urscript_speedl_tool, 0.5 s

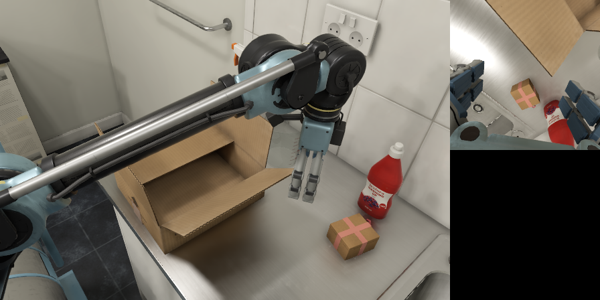R 172 523 517, -2 100 -2, 32 3 95, 120. Camera 733, 1 66 75, 100 -1 0

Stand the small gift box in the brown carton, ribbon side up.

speedl(in_tool([-0.156, 0.023, 0.103, -0.02, -0.01, -0.71]), a=5)
rq_move(0)
